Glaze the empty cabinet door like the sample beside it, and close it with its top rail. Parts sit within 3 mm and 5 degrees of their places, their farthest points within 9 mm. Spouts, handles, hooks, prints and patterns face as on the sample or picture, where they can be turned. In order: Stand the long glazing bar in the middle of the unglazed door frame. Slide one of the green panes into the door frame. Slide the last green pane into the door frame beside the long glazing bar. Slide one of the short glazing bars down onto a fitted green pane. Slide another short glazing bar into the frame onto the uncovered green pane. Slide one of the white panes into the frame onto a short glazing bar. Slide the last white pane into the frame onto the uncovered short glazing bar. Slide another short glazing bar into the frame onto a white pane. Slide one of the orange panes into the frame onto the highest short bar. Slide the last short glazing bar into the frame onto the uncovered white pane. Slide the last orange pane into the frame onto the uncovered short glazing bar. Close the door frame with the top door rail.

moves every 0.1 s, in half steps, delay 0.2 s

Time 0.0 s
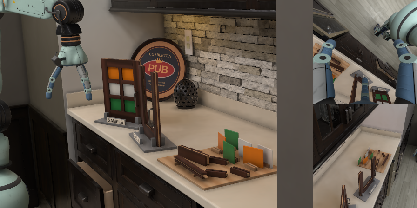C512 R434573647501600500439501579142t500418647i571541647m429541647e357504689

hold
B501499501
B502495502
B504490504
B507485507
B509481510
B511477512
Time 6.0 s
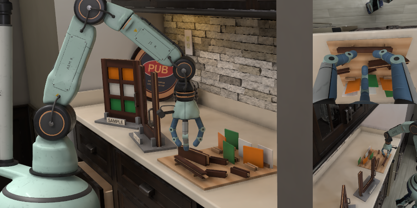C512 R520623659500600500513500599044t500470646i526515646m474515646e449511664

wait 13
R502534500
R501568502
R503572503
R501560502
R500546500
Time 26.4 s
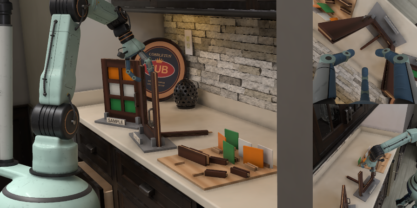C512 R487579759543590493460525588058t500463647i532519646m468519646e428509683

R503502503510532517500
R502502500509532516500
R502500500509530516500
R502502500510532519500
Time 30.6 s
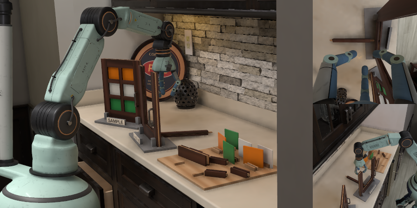C512 R504603766500600500404500529045t500469646i526515647m473515647e451524701

R556562507501502504500
R562550506501504502500
R564548507500504502500
R560544506499502504500
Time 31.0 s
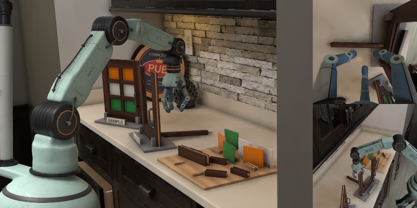C512 R514619768496600499404497527045t500469646i526515647m473515647e460533706

R538528505
hold
hold
hold
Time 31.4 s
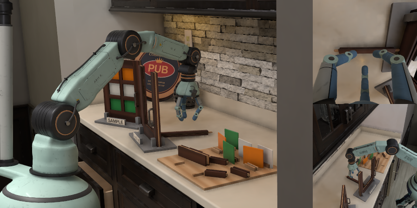C512 R526628769493600499404494529045t500469647i526515647m473515647e469545710

hold
hold
hold
R496522499
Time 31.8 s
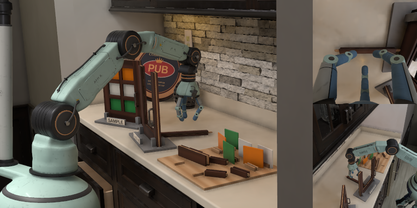C512 R526627769494600499404494529045t500469647i526515647m473515647e469545710

R492546500
R491554502
R494550501
R496540499
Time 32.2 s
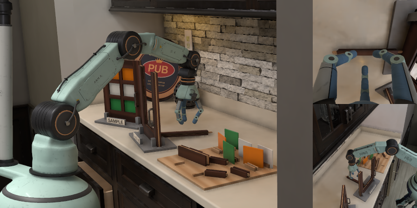C512 R525632769494600499404494529045t500469647i526515647m473515647e469546711

R496532499
R498524500
R498522500
R500514500
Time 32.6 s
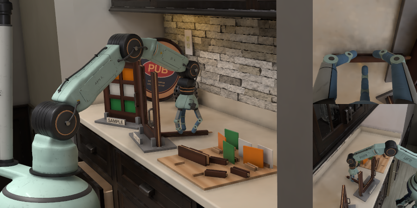C512 R524641769494600499404494529045t500469647i526515647m473515647e470548712

hold
hold
Rt500506500i495497500m505497500
Rt500512500i490494500m510494500
Rt500512500i490494500m510494500
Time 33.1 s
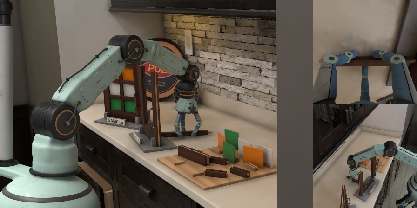C512 R524644769494600499404494529045t500469647i526515647m473515647e471549713

Rt500503499i496498499m504498499
Rt500505498i492496497m508496497
Ri493496496m508495496
Rt500505498
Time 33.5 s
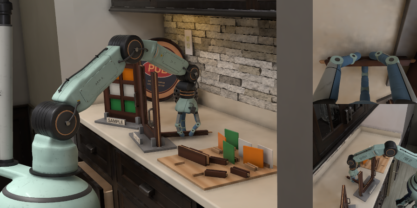C512 R524644769494600499404494529026t500480647i518510647m481511647e471549713

hold
hold
R500480500
R500462500m508495497
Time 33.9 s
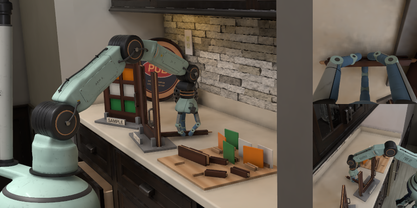C512 R524644769494600499404495529021t500482645i515507644m482511646e471549713

R500452500
R500456500
R500472500
hold
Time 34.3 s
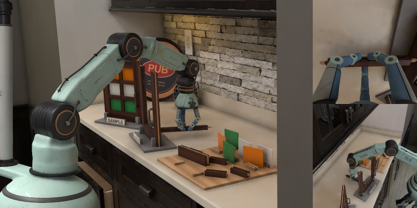C512 R524638769494600499404495529021t500482645i515506644m482511647e469547712

hold
hold
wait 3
R485470501501498496500
R469440501502496492500
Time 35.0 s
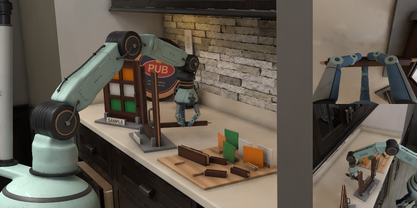C512 R524634769494600499404495529021t500482645i515506644m482511647e469545711

R455424498503496488500
R448424496502496490500
R444422495502498490500
R442420493503500488500i495501499m508495496
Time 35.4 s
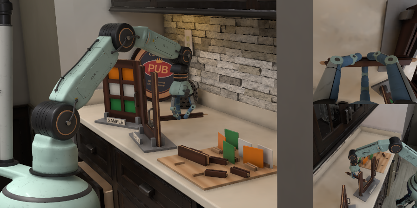C512 R518624769499600500404499527021t500482645i515506644m482511647e462536708

R451414491506500485500
R459408492506500481500
R467412492508500475500
R473424492509500471500
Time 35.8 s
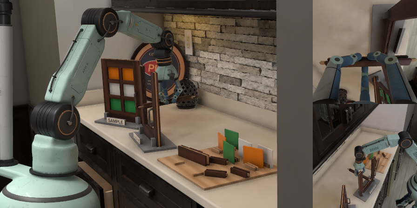C512 R507607768509600503404508526020t500482645i515506645m482511647e449522699

R475442492509498469500
R473462492510498467500
R471478491512500466500
R472486489512500466500
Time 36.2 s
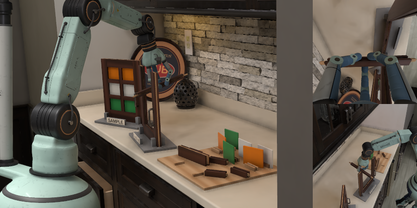C512 R501590766530595510407526527020t500482645i515506645m482511647e437512688

R474494490512500468500
R476498490512500468500
R478502491510500465500
R482506490510498465500
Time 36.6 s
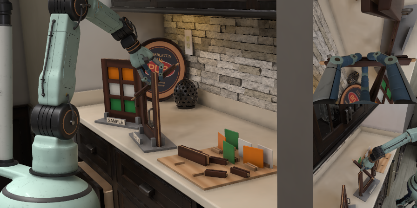C512 R495586764553583518417546530020t500482645i515506645m482511647e428507678

R484512490512498466500
R486514491512500466500
R485516492512500466500
R487516493512500466500
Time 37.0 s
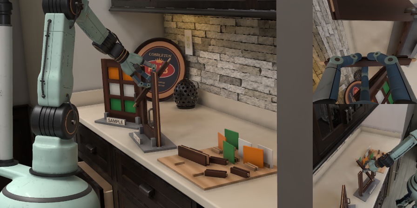C512 R492587762572565525431563534020t500482645i515506645m482511647e424506673

R489518493512500466500
R491520494512500468500
R491522494512500468500
R493524494512500468500
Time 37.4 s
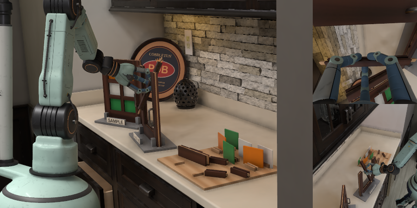C512 R489590760586542529449576540020t500483645i515506645m482511647e424507677

R495526495511500470500
R495528495509500471500
R495530495509500471500
R497528497511500472500
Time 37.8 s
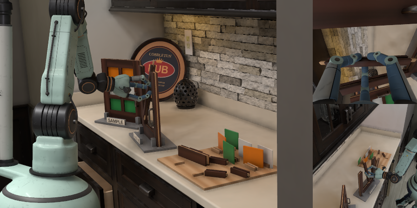C512 R488595759593518532467582547020t500483645i515506645m482511647e426511691

R499516498506500483500
hold
hold
R500500500500500500500
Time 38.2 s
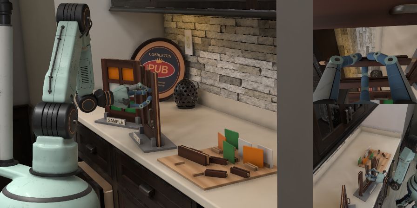C512 R487599759594500533482584552020t500483645i515506645m482511647e428519706

hold
R500500500
hold
hold
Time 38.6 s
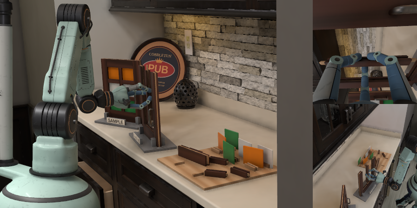C512 R487599759594499533482584552020t500483645i515506645m482511647e428519706

hold
R500508500
R500516498
R500516498498500500500
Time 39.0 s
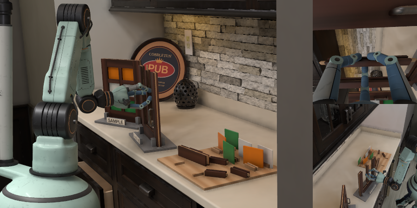C512 R487599759594499533482584552020t500483645i515506645m482511647e428519706

R500514500
R500514500
R500512500
hold
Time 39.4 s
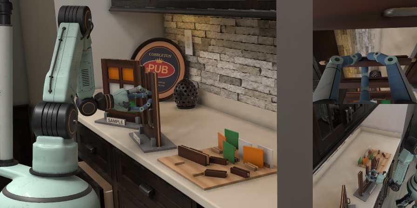C512 R487603758594499533483584551020t500483645i515506645m482511647e428521709

hold
R500502502500500502500
Rt500502500m510498496
R500502500
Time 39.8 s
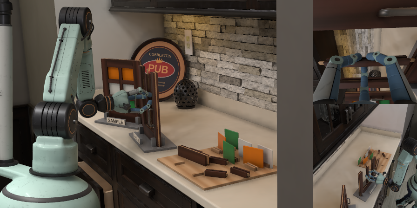C512 R487604758594499533483584551019t500483645i514505644m481509647e428522710

hold
hold
hold
Rt500506497i490499496m516494492
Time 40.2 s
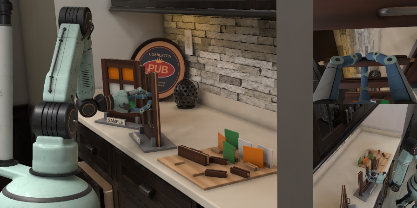C512 R487604758594500533482584552019t500483645i514505644m481509646e428522710

Rt500513494i483495491m524489487
Rt500514493i481494489m526488485
Rm527488484
R500506500i485500493m526488485
R500512500i487503495
R500516500i488504495m526487484
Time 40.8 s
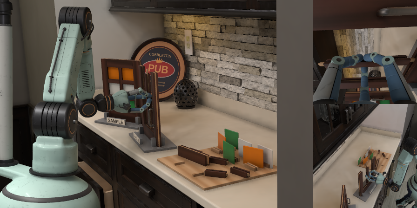C512 R487604758594500533482584552013t500487644i509499641m481510646e428522710

R500518500i488505495
R502516500
Rt499509495i489507496m528490484
hold
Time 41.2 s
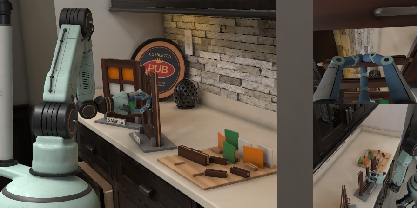C512 R487606758594499533482584552012t500487643i508498640m479507646e429523712

R500508500t499509495i489508497
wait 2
Rt499508496i489509498m530491483
hold
Rt499508496i490510498
Rt499508496i490511498
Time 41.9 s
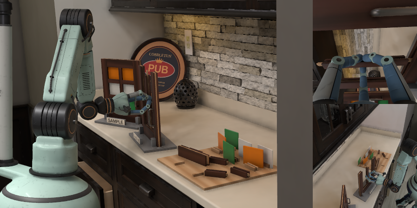C512 R487606758594499533482584552012t500487643i508498640m479506646e429524712

Rt499508496
R500510500t498508496m530491482
R500516500t498508496i490512498
R500518500t498507496
Rt498507496
Rt498507496
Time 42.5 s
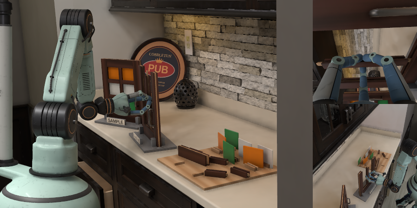C512 R487607758594500533482584552013t500487644i508498641m479506646e429524713

Rt498507497i490511499m531491482
Rt498507497
Rt498507496
Rt498507496i490511498m531491481
Rt498507496
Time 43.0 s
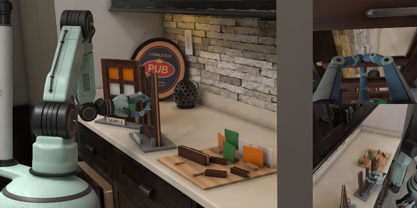C512 R487608758594500533482584552013t500487644i508499641m479507646e429525714

Rt498507496
Rt498507496
Rt498507496
Rt499503498i496503499m517494492
R502504500t500500501i499500500m501500500
Rt500498500i502501500m498501500
R500502498t500496500i504503501m497503500
R500496498497502503500t500488501i514510503m493506500
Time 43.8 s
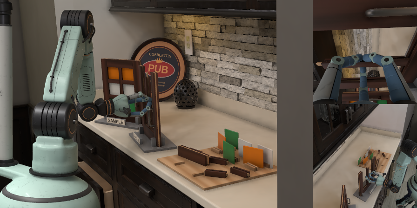C512 R487608758594500533482584552014t500486644i508498641m478507646e429525713

R500490500496502509500t500479501i521516504m487512499
R500484500492502517500t500483502i518515504m491510500
R500478500488504526500t500490501i512511503m497505500
R500472502484506533500
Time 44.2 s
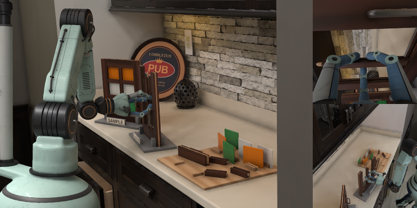C512 R487608758595503532480584550036t500474645i520507644m471513647e429523711

R500470502484504535500t500498501i503503501
R500462502486504536500m501500500
R500450502487504536500
R500438502487502536500
